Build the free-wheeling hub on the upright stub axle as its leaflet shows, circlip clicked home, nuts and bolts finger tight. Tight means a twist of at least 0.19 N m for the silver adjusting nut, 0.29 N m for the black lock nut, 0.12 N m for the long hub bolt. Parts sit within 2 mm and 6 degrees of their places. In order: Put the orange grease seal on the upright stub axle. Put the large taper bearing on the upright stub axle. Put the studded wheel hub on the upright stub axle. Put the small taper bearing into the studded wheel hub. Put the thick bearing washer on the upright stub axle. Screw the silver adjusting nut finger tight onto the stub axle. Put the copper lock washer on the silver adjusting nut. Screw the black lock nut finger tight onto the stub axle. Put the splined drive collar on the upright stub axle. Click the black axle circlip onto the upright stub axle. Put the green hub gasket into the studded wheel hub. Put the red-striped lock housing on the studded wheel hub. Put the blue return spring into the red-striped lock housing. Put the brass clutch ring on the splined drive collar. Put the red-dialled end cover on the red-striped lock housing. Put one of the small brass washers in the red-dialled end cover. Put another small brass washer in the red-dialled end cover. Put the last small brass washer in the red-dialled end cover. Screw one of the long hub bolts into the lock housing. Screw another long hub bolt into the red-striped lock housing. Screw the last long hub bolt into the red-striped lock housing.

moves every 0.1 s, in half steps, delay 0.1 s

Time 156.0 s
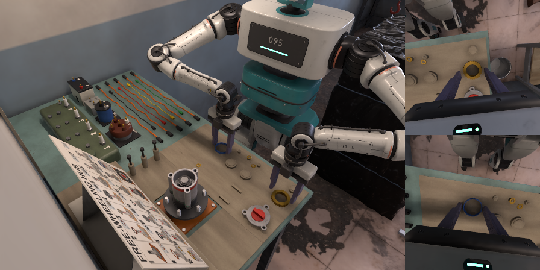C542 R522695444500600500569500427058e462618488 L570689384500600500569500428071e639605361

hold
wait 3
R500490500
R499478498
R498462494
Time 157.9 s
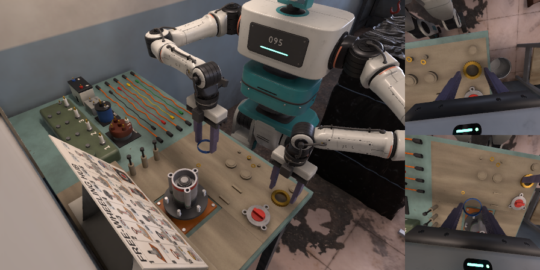C542 R502655405501600501569500427058e466595470 L570689384500600500569500428071e639605361

R455472412e536476452
R455478412e542480450
R454486414
R460498427
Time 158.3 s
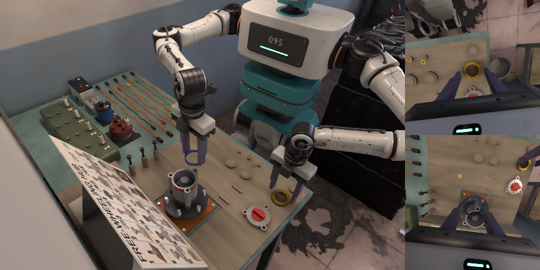C542 R492650386501600501569500427058e476590458 L570689384500600499569500428071e639605361

R467508441
R479516463
R489518480
R496514493
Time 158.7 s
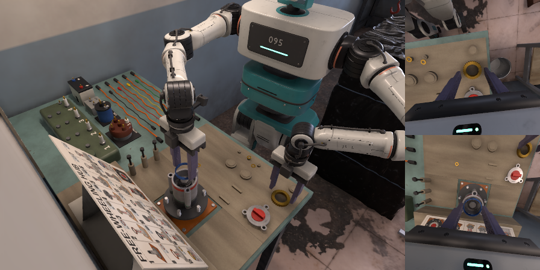C542 R488652377500600500569500427058e483590452 L570689384500600500569500428071e639605361

R497506499
hold
hold
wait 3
R500510500493500498500
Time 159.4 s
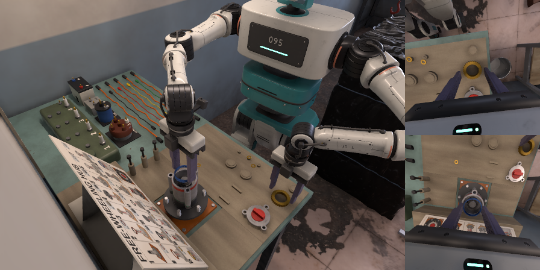C542 R488653377500600500569500427058e483591452 L570689384500600500569500428071e639605361

R500520500489500498500
R501522502
R501518502497500499500
R500514500
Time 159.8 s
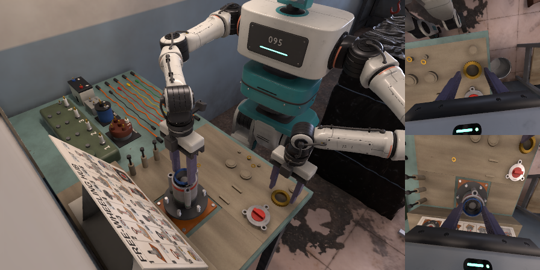C542 R488657377501600495569496427058e479593455 L570689384500600500569500428071e639605361

R500512500
hold
hold
R500502500500500500515
R500502500500500500509
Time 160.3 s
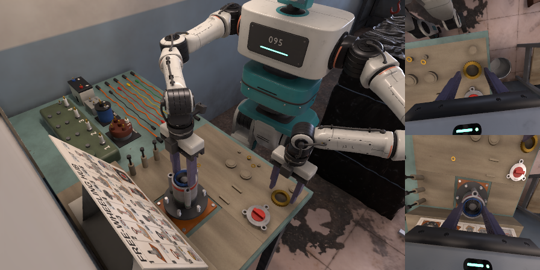C542 R488659377501600495569496427058e479595455 L570689384500600500569500428071e639605361

hold
hold
hold
hold
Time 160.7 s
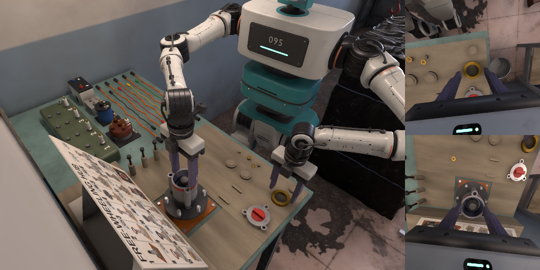C542 R488659377501600495569496427067e479594455 L570689384500600500569500428071e639605361

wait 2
L498514501
L498528501
L500528500
L500520500
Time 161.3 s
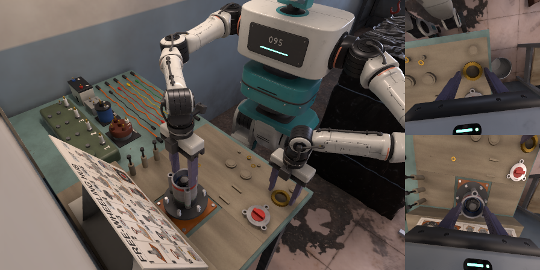C542 R488659377501600495569496427067e479594455 L569693384500600500569500428071e638607361

hold
hold
L500500500500500500482
hold
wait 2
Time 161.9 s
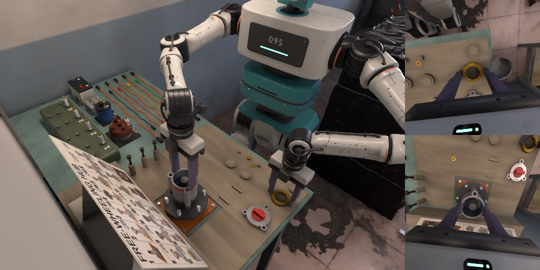C542 R488659377501600495569496427067e479594455 L569694384500600500569500428071e638608361

hold
hold
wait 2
R501484504
R503466516
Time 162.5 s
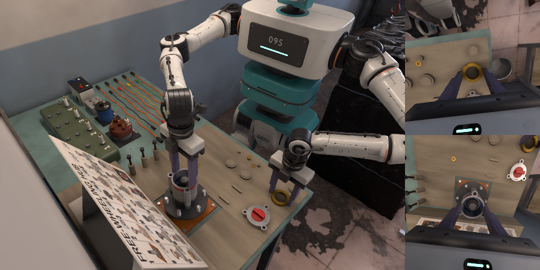C542 R488658378501600495569496427067e479594456 L569695384500600500569500428064e638608361

R510468547500500500500e460484539
R521482580502500499460e444492559 L500498500
R532500593e446504565 L500490500
R540512594502500499500 L497476499
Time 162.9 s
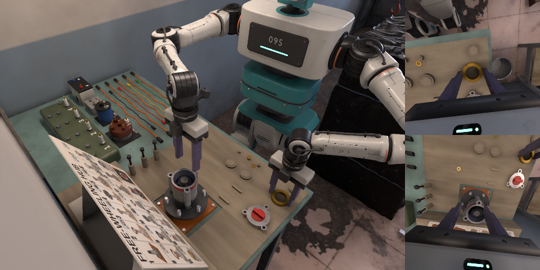C542 R492653392500600495569496427064e468592467 L569694384500600500569500428064e639607361

R548520591504500501500 L487462498e492480494
R556524584 L472448497e478476491
R562530578 L450438496500498500500
R568534570504500499500 L428432495500496500500
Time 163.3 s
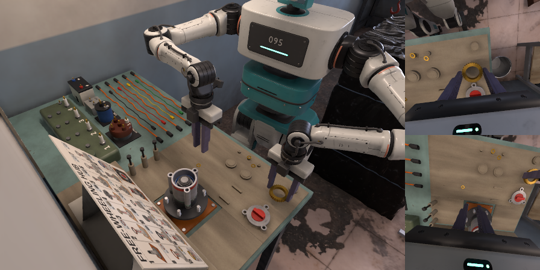C542 R504658410499600496569497427027e462596476 L563683383500600500569500428064e634603360

R573536564506500498500 L418432494500496500500
R578540556 L413436494500496500500
R583542550504500499500 L411440492
R582544542e522524471 L409444493500496500500
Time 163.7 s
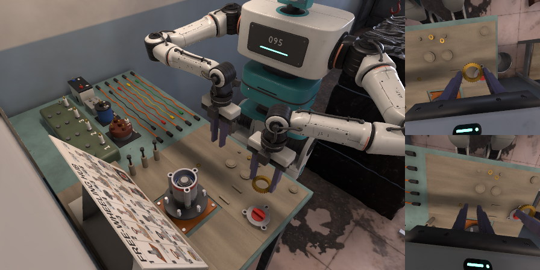C542 R520667423500600498569499427027e464602474 L545669382501600500571500430064e616599358

R584546535504500499500 L406446492
R586548528 L404448492499498503500e417470516
R583552520 L404450492499496503500
R575554515 L404454492
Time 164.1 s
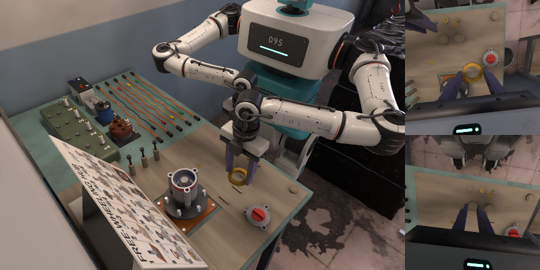C542 R538677429500600500568500427027e472609465 L524658380501600500573500432064e596593361

R558552508 L402458491499498503500
R541548503 L398460492499496503500
R523536500 L398468492
R508524499 L402478491
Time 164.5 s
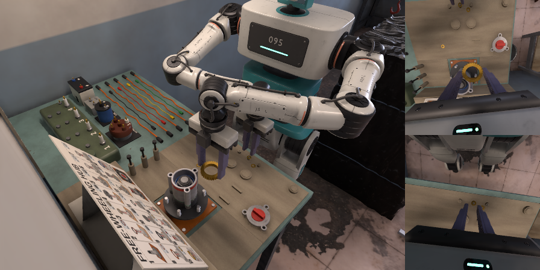C542 R548688431500600500569500427027e479616461 L502649378501600501575500434064e576589371

R502512499 L416498490
L436514492
L462522494
L484522495
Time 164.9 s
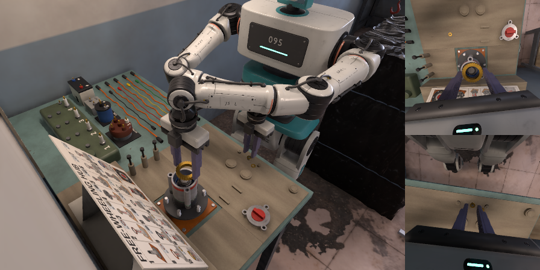C542 R548689431500600500569500427027e480617461 L488651377500600501575500434064e563589383

L496514495
L499506498
hold
hold
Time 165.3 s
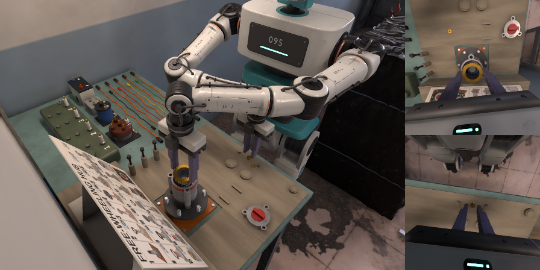C542 R548689431500600500569500427027e479617461 L488653377500600500575500434064e563590383

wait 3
L501508502
L501518502
L500520500
L500516500
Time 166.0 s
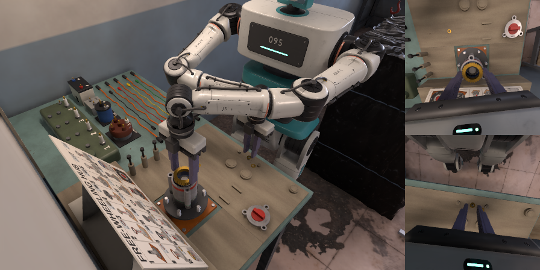C542 R548689431500600500569500427027e479617461 L488656377500600500575500434064e563591383

L500514500
L500512500
hold
hold
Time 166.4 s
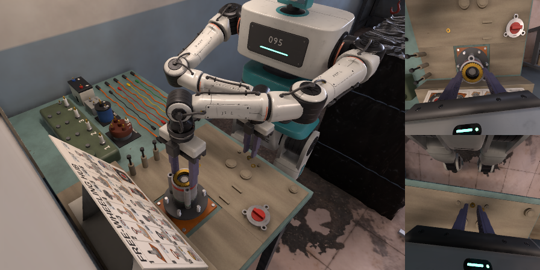C542 R548689431500600500569500427027e479617461 L488659377500600500575500434064e563593383

hold
L500500500500498500514
L500500500500498500508
hold
hold
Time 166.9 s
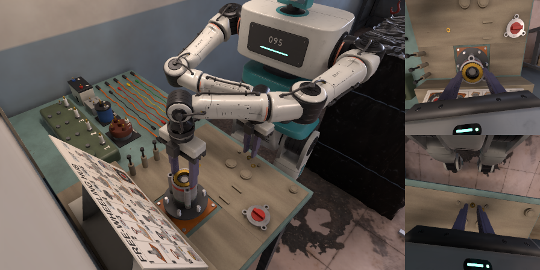C542 R548689431500600500569500427027e479617461 L488659377500600500575500434064e563593383

hold
hold
hold
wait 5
L506480498e504482494
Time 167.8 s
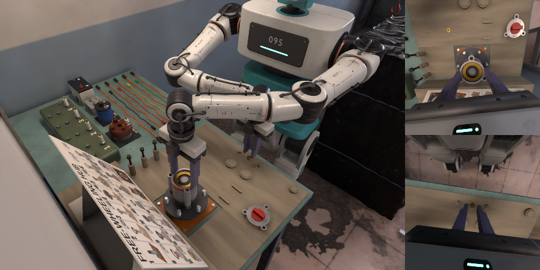C542 R548689431500600500569500427027e479617461 L488659377500600500575500434072e563593383

L516460497500502500500
L548462492
L580478486500502500513
L597496482502504499500
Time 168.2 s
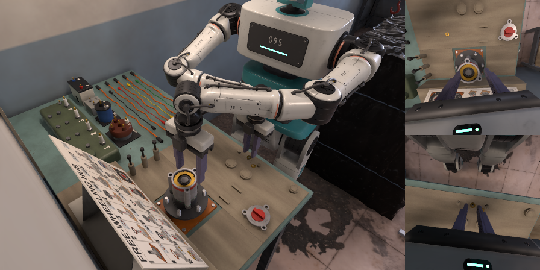C542 R548689431500600500569500427027e479617461 L497652375499600499574500433072e573589374

L602510482
L600522485501504497500e593512449
L598530484e592512460
L596538484501502497500e588518468
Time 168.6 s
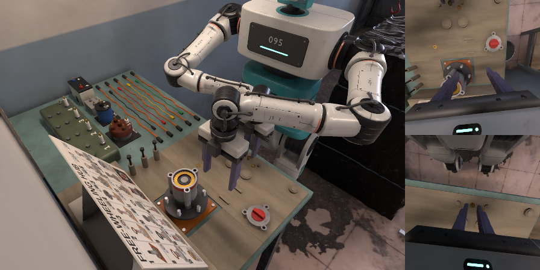C542 R548689431500600500569499427027e479617461 L519655372499600499573500431085e594592362

L594546485501504497500e591522475
L590554484e585522482
L584560486501502497500
L570566489502502499500
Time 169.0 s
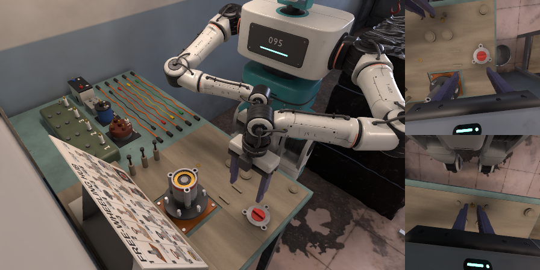C542 R548689431500600500569500427027e479618461 L538667369500600500571500430085e613597358

L557570489500504500500
L540566493
L522556497
R500500500 L510540499
